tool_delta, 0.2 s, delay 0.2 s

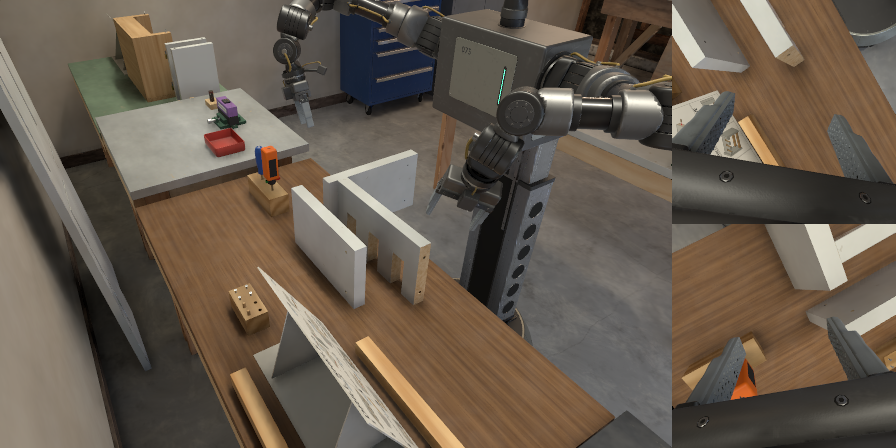R -95 603 1358, 23 95 -22, 29 -28 -91, 77. L 244 594 843, -20 93 31, 93 28 -23, 88. Base. Camera 937, -1 59 81, 100 1 0

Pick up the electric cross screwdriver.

R472479500510504448500 L500500500 B500500500
